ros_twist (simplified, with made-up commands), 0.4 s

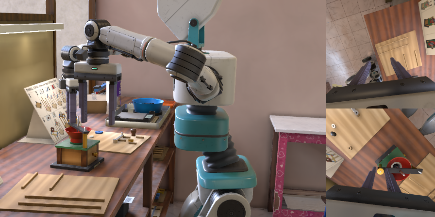R 545 -101 168, 0 0 -100, -42 91 0, 34. L 370 370 273, 0 0 -100, 97 -24 0, 75. Base. Camera 170 1712 573, 1 -98 -19, -100 -1 3

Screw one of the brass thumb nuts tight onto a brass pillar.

right_twist: {linear: {x: 0.001, y: 0.000, z: -0.001}, angular: {x: 0.00, y: 0.00, z: 1.94}}
right_gripper: {position: 0.034}
left_twist: {linear: {x: 0.000, y: 0.000, z: 0.000}, angular: {x: 0.00, y: 0.00, z: 0.00}}
left_gripper: {position: 0.075}
cmd_vel: {linear: {x: 0.000, y: 0.000}, angular: {z: 0.000}}
